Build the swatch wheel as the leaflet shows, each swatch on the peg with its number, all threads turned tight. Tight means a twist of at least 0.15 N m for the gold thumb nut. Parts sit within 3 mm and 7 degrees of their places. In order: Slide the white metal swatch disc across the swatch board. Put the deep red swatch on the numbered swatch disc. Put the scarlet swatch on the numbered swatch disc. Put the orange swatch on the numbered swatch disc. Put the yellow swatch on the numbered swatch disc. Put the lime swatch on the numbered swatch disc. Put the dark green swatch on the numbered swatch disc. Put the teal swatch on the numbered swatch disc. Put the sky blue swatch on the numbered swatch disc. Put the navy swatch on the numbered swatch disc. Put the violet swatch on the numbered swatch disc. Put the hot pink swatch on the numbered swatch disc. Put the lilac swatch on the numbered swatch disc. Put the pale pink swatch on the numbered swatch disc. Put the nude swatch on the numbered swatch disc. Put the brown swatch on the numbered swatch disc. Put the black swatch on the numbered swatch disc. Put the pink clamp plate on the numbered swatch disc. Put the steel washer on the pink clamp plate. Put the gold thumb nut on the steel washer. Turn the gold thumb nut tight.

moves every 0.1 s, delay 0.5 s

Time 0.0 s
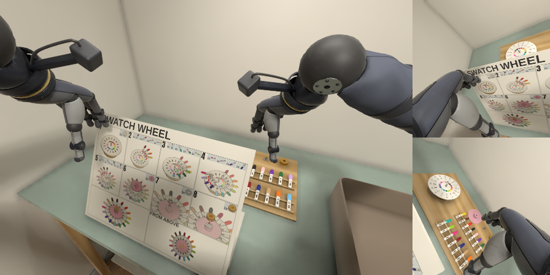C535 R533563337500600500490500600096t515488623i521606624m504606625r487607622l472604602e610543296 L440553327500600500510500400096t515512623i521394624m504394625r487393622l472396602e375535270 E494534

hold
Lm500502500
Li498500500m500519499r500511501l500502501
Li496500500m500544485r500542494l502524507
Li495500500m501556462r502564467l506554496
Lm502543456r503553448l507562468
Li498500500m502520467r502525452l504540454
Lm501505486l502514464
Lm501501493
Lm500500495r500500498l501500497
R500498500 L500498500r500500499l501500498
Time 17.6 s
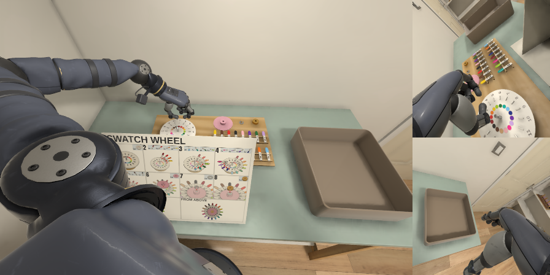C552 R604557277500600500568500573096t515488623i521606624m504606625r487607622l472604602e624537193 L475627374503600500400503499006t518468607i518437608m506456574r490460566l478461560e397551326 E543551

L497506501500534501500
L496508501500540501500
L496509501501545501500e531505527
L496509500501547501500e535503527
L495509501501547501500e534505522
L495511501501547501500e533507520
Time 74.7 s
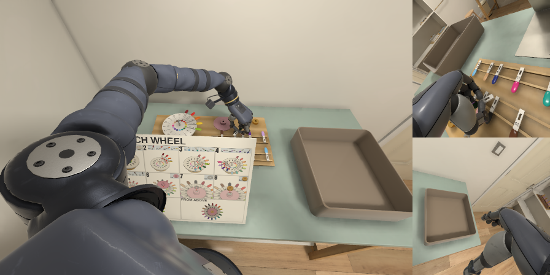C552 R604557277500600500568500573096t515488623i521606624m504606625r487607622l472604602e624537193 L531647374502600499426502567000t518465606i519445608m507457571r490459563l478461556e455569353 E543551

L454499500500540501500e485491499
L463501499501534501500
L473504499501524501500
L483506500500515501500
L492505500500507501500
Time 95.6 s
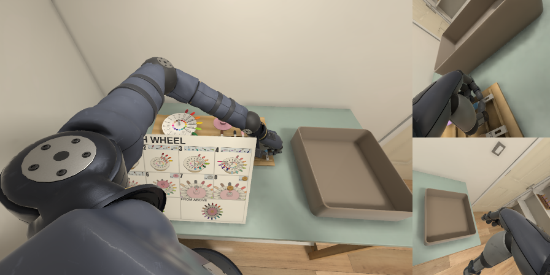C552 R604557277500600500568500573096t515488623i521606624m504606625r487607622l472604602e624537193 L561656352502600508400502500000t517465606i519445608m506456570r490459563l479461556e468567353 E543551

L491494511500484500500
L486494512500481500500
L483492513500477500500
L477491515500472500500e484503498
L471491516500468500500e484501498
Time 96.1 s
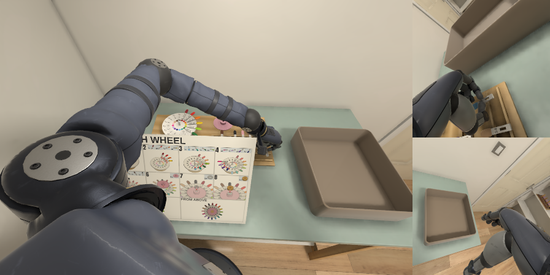C552 R604557277500600500568500573096t515488623i521606624m504606625r487607622l472604602e624537193 L560653355500600508401502485000t517465607i519445608m506456570r490459563l479461556e465568353 E543551

L465491517500463500500e484502498
L457490519500458501500e484502498
L451490519500454501500e486501498
L449491517500453501500e488498499
L447492515500453501500
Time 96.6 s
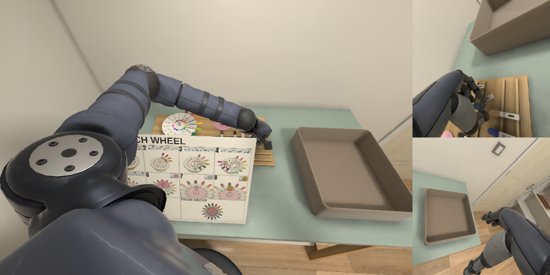C552 R604557277500600500568500573096t515488623i521606624m504606625r487607622l472604602e624537193 L551649361497600508414502449000t517465607i519445608m506456570r490459563l479461556e456572352 E543551

L445492513499452501500
L445494510499452501500
L445496508499452501500e488500497
L446498505499452501500e487498497
L447499501499452501500e485499496
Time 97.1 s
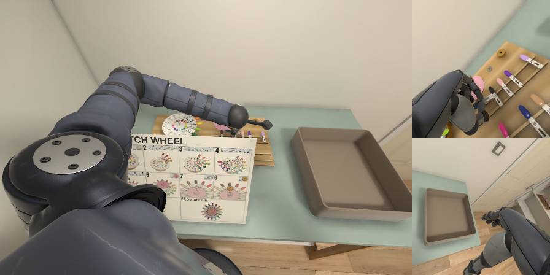C552 R604557277500600500568500573096t515488623i521606624m504606625r487607622l472604602e624537193 L524643372493600503487502401000t517465607i519445608m506456570r490459563l479461556e447572351 E543551

L450501497499453501500e486499496
L454503492499454500500
L461505488499458500500
L471507485498464500500
L481508484499472500500
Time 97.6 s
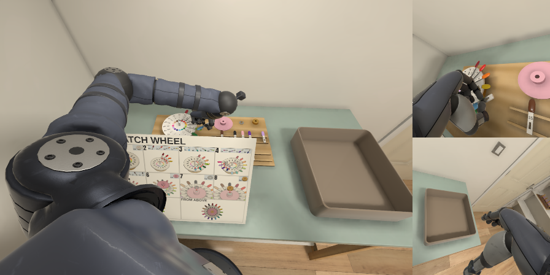C552 R604557277500600500568500573096t515488623i521606624m504606625r487607622l472604602e624537193 L497641377494600496565501424000t517465607i519445608m506456570r490459563l479461556e439572349 E543551

L489509487499481500500
L495507491499489500500
hold
hold
hold
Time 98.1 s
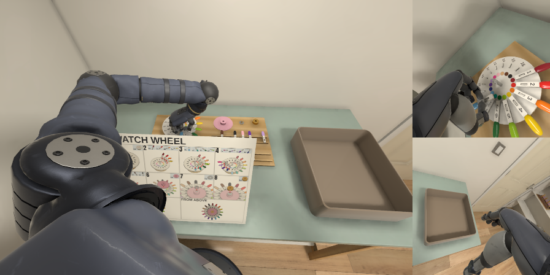C552 R604557277500600500568500573096t515488623i521606624m504606625r487607622l472604602e624537193 L474643372499600492600501495000t517465607i519445608m506456570r490459563l479461556e430572346 E543551

L501501500
L502503499500499500500
L502503499
L501502500
L499502500
hold
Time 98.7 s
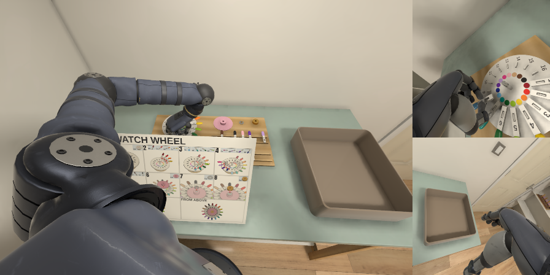C552 R604557277500600500568500573096t515488623i521606624m504606625r487607622l472604602e624537193 L471645368500600492599501515000t517465607i519445608m506456570r490459563l479461556e428573345 E543551

L498501499
hold
L500501500
L501501500
L502501500
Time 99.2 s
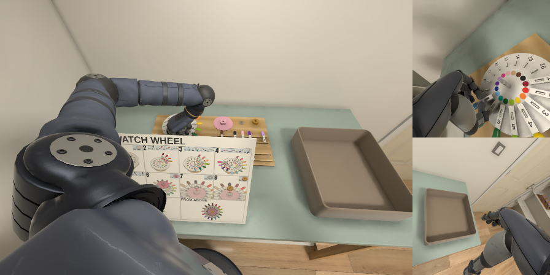C552 R604557277500600500568500573096t515488623i521606624m504606625r487607622l472604602e624537193 L471647368500600492599501516000t517465607i519445608m506456570r490459563l479461556e429574345 E543551

hold
L500501501
L499501502
hold
L499501501
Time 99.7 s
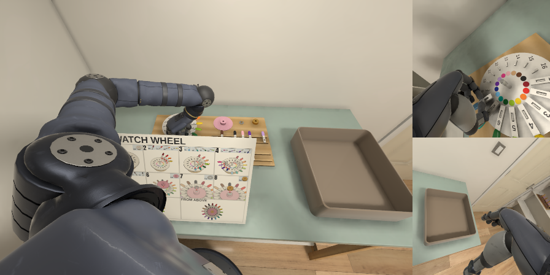C552 R604557277500600500568500573096t515488623i521606624m504606625r487607622l472604602e624537193 L471647368500600492599501515000t517465607i519445608m506456570r490459563l479461556e429574345 E543551

hold
hold
hold
Lt500499500i500501499
Lt501500500i500501500
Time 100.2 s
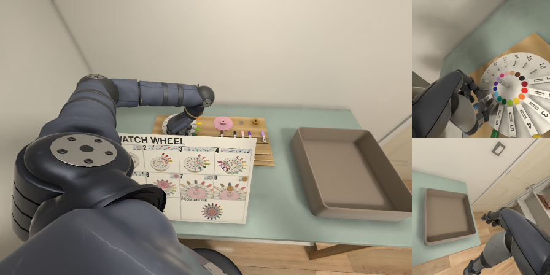C552 R604557277500600500568500573096t515488623i521606624m504606625r487607622l472604602e624537193 L471648368501600492599501515000t517465607i519445608m506456570r490459563l479461556e429574345 E543551

Lt500502500i500498500
Lt500503500i500497500
Lt500503500i500495500
Lt500501500i499496500m500500502r500500502l500500501
Lt500499500i499497500
hold
L501496502500502500500l500500501
L503489504500506500500m500500501r500500501l500500501
